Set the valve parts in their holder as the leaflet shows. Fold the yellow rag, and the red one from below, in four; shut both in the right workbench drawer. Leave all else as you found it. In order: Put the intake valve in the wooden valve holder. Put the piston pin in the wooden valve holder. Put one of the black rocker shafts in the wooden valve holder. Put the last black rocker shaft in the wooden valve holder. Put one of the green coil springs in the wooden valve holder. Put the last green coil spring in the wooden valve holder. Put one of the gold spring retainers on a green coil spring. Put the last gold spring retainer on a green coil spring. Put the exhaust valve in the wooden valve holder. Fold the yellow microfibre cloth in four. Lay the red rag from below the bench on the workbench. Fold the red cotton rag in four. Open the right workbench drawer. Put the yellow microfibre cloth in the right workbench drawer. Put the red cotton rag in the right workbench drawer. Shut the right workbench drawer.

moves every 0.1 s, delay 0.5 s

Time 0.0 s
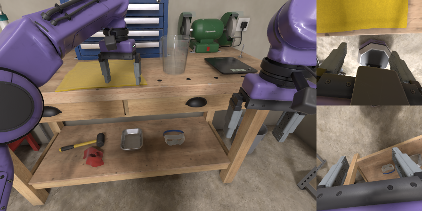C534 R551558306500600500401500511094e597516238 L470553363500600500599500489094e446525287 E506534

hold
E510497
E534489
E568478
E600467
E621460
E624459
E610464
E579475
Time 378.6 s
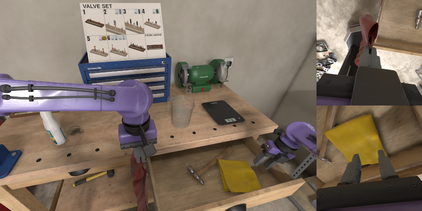C535 R614649347476597505595525481038e622586261 L486597318500600500597500522003e410527285 E510535

hold
hold
hold
hold
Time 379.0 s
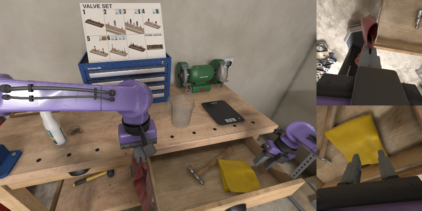C535 R614649347476597505595525481038e622586261 L486597318500600500597500522003e410527285 E510535

hold
hold
hold
hold
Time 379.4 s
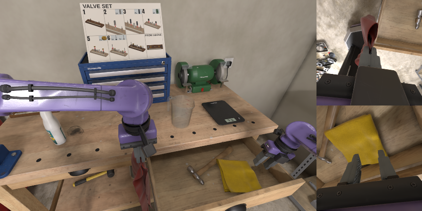C535 R614649347476597505595525481038e622586261 L486597318500600500597500522003e410527285 E510535

hold
hold
hold
hold
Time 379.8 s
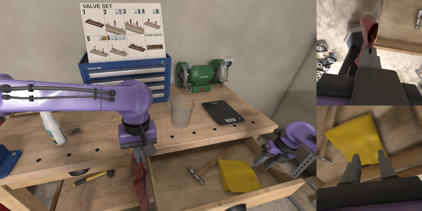C535 R614649347476597505595525481038e622586261 L486597318500600500597500522003e410527285 E510535

hold
hold
hold
hold
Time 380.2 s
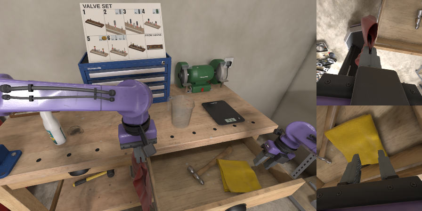C535 R614649347476597505595525481038e622586261 L486597318500600500597500522003e410527285 E510535

hold
hold
hold
hold
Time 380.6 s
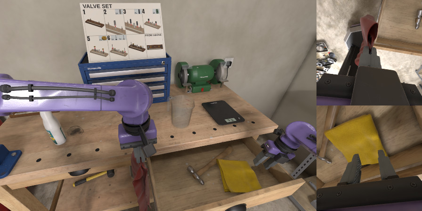C535 R614649347476597505595525481038e622586261 L486597318500600500597500522003e410527285 E510535

hold
hold
hold
hold
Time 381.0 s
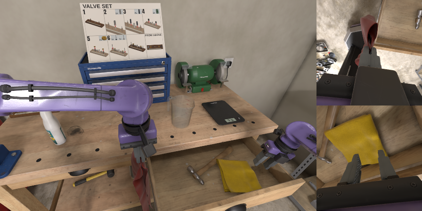C535 R614649347476597505595525481038e622586261 L486597318500600500597500522003e410527285 E510535

hold
hold
hold
hold
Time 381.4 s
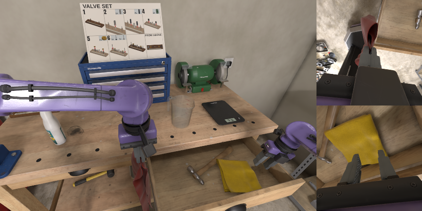C535 R614649347476597505595525481038e622586261 L486597318500600500597500522003e410527285 E510535

hold
hold
hold
hold
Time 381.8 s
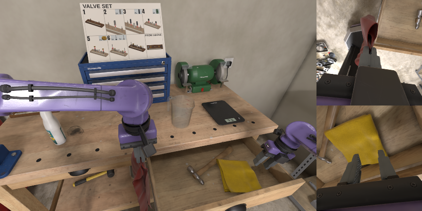C535 R614649347476597505595525481038e622586261 L486597318500600500597500522003e410527285 E510535

hold
hold
hold
L504503501
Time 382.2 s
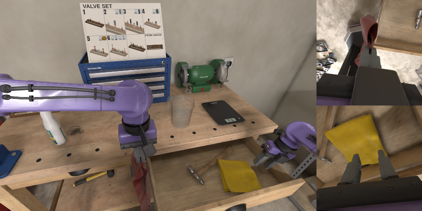C535 R614649347476597505595525481038e622586261 L486597318500600500597500522003e410527285 E510535

L509506502
L516511503
L522515505
L525518506
L526519506500500499500e523505517
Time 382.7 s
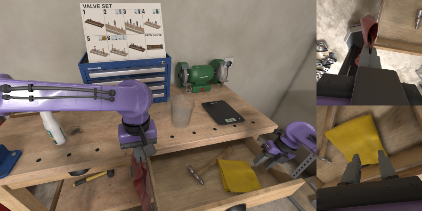C535 R614649347476597505595525481038e622586261 L486597318500600500597500522003e410527285 E510535

L525520506e523507517
L525520506e523507516
L526520506e525507515
L526519505
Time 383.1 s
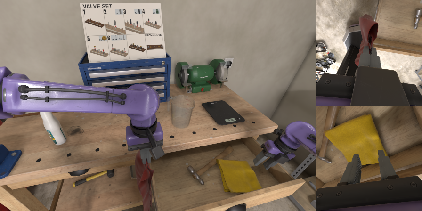C535 R614649347476597505595525481038e622586261 L491601319500600500597501522003e415527287 E510535

L526519505
L525520506
L525520506
L525520506
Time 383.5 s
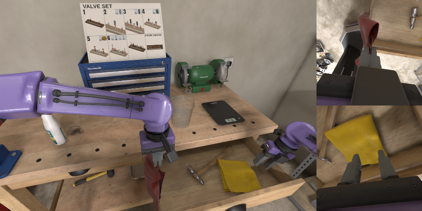C535 R614649347476597505595525481038e622586261 L500608321500600499597500522003e423529293 E510535

L525520506e525513511
L525520506e525514511
L525520506e525515510
L525520505e526514508
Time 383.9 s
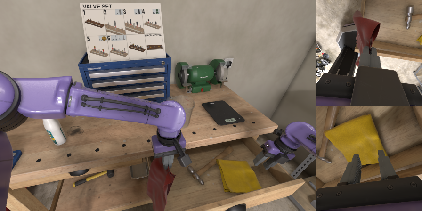C535 R614649347476597505595525481038e622586261 L509615323500600499597500522003e434532298 E510535

L525520505e526515507
L525520505e526516506
L525520506e525517506
L525521506
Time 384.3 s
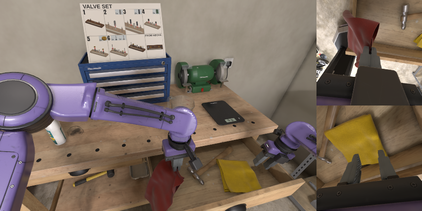C535 R614649347476597505595525481038e622586261 L517622326500600499597500522003e443536302 E510535

L525521505
L525521505
L525521505
L524521505
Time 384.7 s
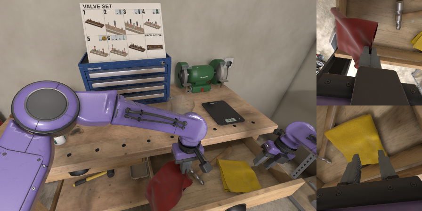C535 R614649347476597505595525481038e622586261 L525627327500600499597500522003e450540303 E510535

L524521505
L524521505
L524521505
L524521505e523528499
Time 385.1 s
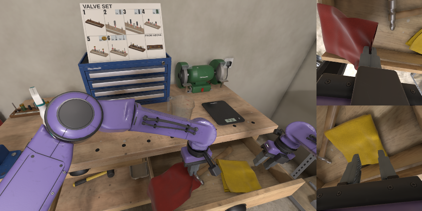C535 R614649347476597505595525481038e622586261 L533635329500600499597500522003e459546305 E510535

L524521505
L524521505
L521520505
L519517504
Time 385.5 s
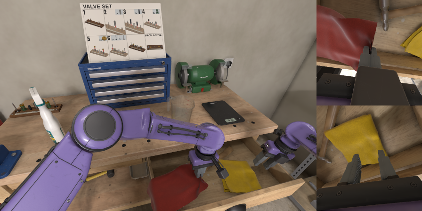C535 R614649347476597505595525481038e622586261 L541642331500600499597500522003e467553305 E510535

L514513503
L510509502
L506505502
hold
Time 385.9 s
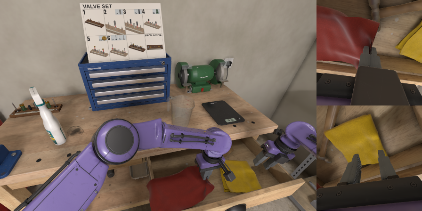C535 R614649347476597505595525481038e622586261 L549649332500600499597500522003e475562304 E510535

hold
hold
hold
L502501501501501499500
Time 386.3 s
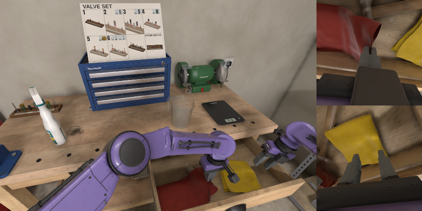C535 R614649347476597505595525481038e622586261 L554653334500600500597500522003e482570301 E510535

L505502503501501498500
L509503506501502496500
L512504508501503494500
L515504509501504493500
L516504509502504493500
L515504508502503494500
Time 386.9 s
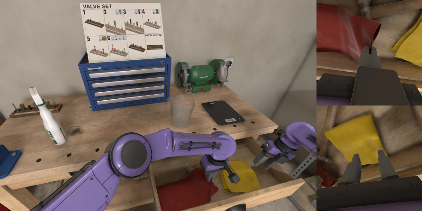C535 R614649347476597505595525481038e622586261 L554653334501600500598499522003e482570301 E510535

L513503508502502495500
L510502506501502496500
L507501505501502497500
L504501502
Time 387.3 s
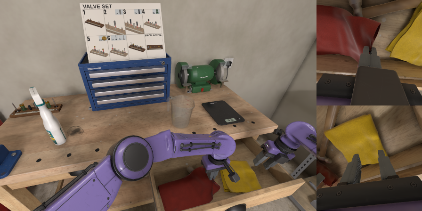C535 R614649347476597505595525481038e622586261 L558655336507600501598493519003e483574301 E510535

hold
L500500500500500499500
hold
hold
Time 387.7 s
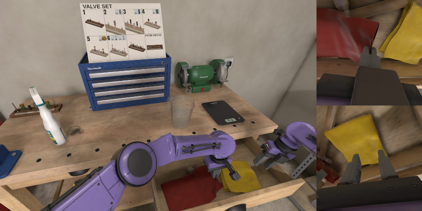C535 R614649347476597505595525481038e622586261 L563656339512599502598487516003e485577299 E510535

hold
L500500500
L498499500
L494498499500499501500
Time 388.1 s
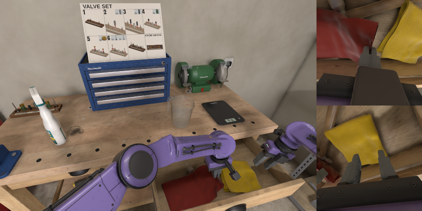C535 R614649347476597505595525481038e622586261 L563656339513599502598486515003e485577299 E510535

L488495497500498501500
L483493496499497501500
L478492495499497502500
L476492494499497502500e478478511
L475492493499497502500e478480511
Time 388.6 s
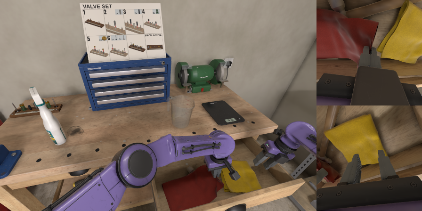C535 R614649347476597505595525481038e622586261 L563656339514599502598486515003e484576300 E510535

L475493493499496502500
L475494493498496503500
L475495493498497503500
L474497493498497503500
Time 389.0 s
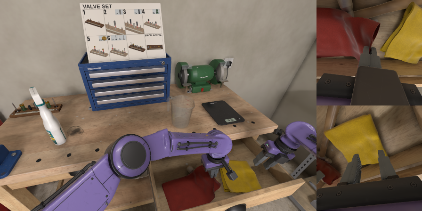C535 R614649347475597505595525481038e622586261 L558654338513599502598487518003e480571302 E510535

L474498493498497503500
L474500493498497503500
L475502493497497503500
L475504492497498502500e484493505
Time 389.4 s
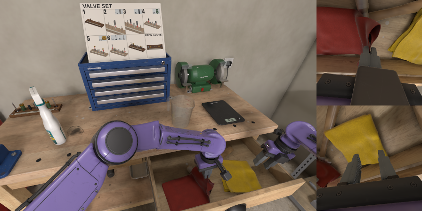C535 R614649347475597505595525481038e622586261 L550652336510599502597489522003e473564305 E510535

L475506492497498502500e483496506
L476507492497498502500
L477508493497498502500
L478510493
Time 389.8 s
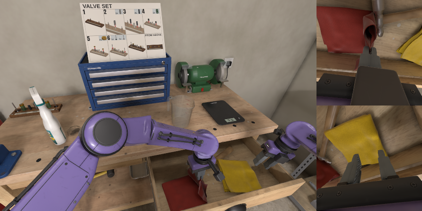C535 R614649347475597505595525481038e622586261 L542651334507600500597493525003e468559307 E510535

L478512493498499501500
L479514493497500501500
L480516494497500501500
L481516494497500501500
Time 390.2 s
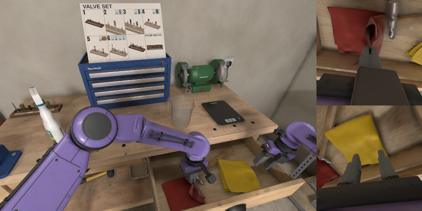C535 R614649347476597505595525481038e622586261 L533653331505600497596496528003e461556309 E510535

L484515495
L487512496
L490509497499500500500e493505503
L494505498e494505503
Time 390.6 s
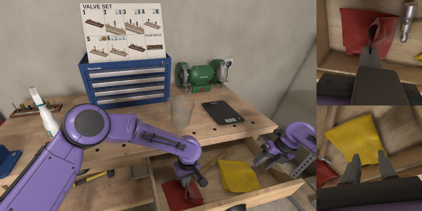C535 R614649347475597505595525481038e622586261 L526657329504600494596498529003e457556310 E510535

hold
L498501499
hold
hold
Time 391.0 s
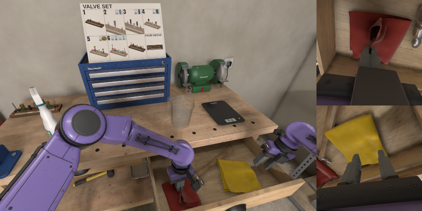C535 R614649347476597505595525481038e622586261 L521662327503600492596499529003e455557310 E510535

L500500500
hold
hold
L499502499
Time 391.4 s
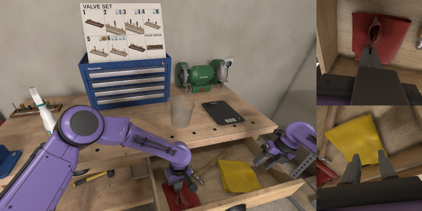C535 R614649347476597505595525481038e622586261 L520663327503600492596499529003e453558311 E510535

L497504499
L494508498
L492511497
L491513496500500501500
L491513496
L491514496
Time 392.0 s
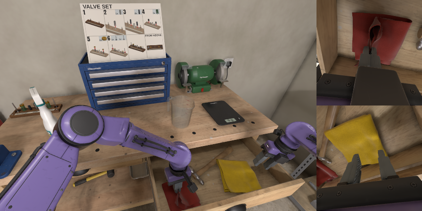C535 R614649347476597505595525481038e622586261 L519664327503600492596499529003e453559311 E510535

L492514497
L493513497
L494512498
L495509498
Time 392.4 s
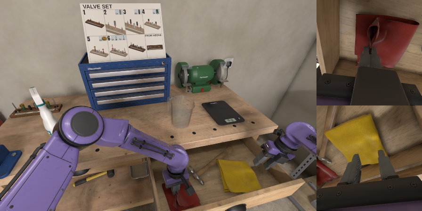C535 R614649347476597505595525481038e622586261 L517668326502600492596500529003e453560311 E510535

L497507499
hold
hold
hold
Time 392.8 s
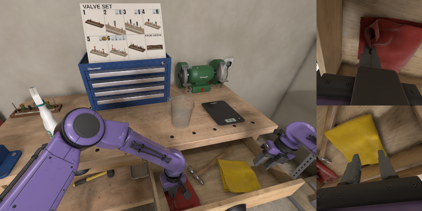C535 R614649347476597505595525481038e622586261 L514672325502600492596500529003e453561312 E510535

hold
hold
hold
hold
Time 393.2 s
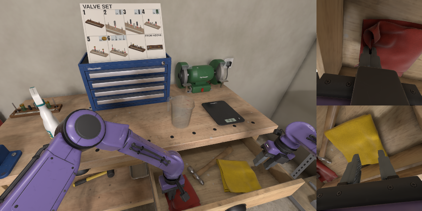C535 R614649347476597505595525481038e622586261 L514674324502600492596500529003e453562312 E510535

hold
L500500500500499500534
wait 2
L500499500500500499500
L499496500
L498492500
L496486499e491494500
L495481498e489489499
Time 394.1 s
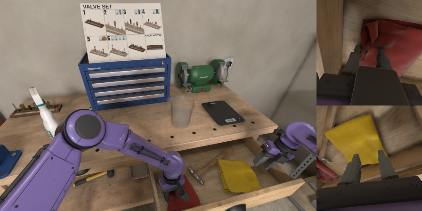C535 R614649347476597505595525481038e622586261 L514674324502600492595500530037e453562312 E510535

L494474498
L493468500
L491462500
L490459500e481475492
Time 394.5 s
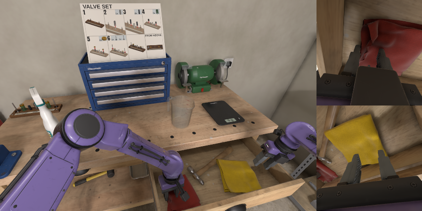C535 R614649347476597505595525481038e622586261 L513672324503600492595499530037e452560312 E510535

L490462500e481478492
L492468500e483483493
L494480500
hold
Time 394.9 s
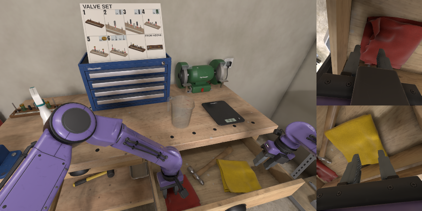C535 R614649347476597505595525481038e622586261 L511664324503600492595499530037e447554311 E510535

L499497500
L500499500
hold
hold
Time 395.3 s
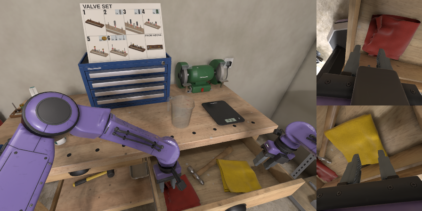C535 R614649347476597505595525481038e622586261 L508652324503600492595499530037e441547308 E510535

R499497499500501500500 L502502503500500502497
R499493498500503500503 L504506506499500503491
R499488497500505500500 L508511512499500506500
R499484496500507500500 L510514516499501507494
R498482495500508501500 L511516518500501509500
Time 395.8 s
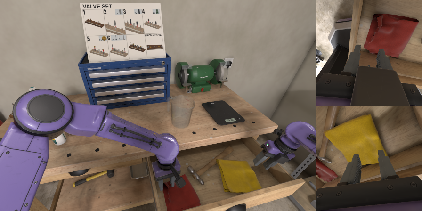C535 R614649347476597505595525481038e622586261 L508650324503600492595500530037e441547308 E510535

R498481495500508501500 L512517519500501509494
R498481495500508501500 L512517518500500509500
R498480495500508501504 L511518518499500508500
R498480495500508501500 L508521515500500506500e522527502
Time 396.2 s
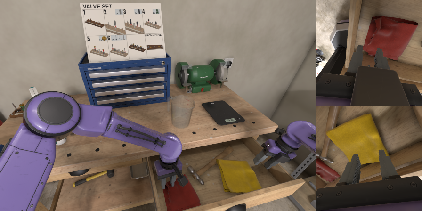C535 R614646346476597506594525477041e623584259 L510653327498600491595505530022e447550309 E510535

R497480494500508501500 L505524512500501503497
R497480495500508501500 L503526508
R498481494500509500503 L501527507
R498481495500509500500 L496526504
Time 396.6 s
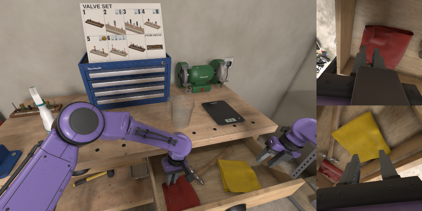C535 R613639344476597509591526468045e625582256 L514658333487599490595515529016e457557310 E510535

R498481495500508500500 L491524502
R498482496500507501500 L486519500
R498484496500506501500 L484514498
R498488496500505501500 L486509497
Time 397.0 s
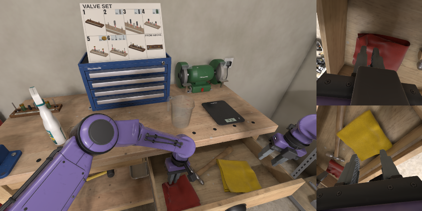C535 R612634343476596511588527461048e626580253 L515666337484598489594518528013e461564310 E510535

R499491497500504500503 L489506497500500500497
L494503498500500500496
R500498500500501500500
L499501500500500500504
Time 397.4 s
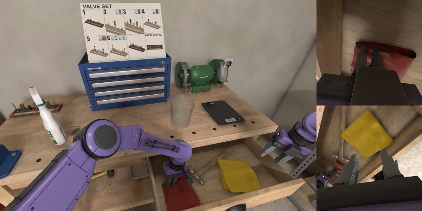C535 R612628341477596513584527453048e628577250 L512673337484598490594518528013e462569311 E510535

hold
hold
hold
hold
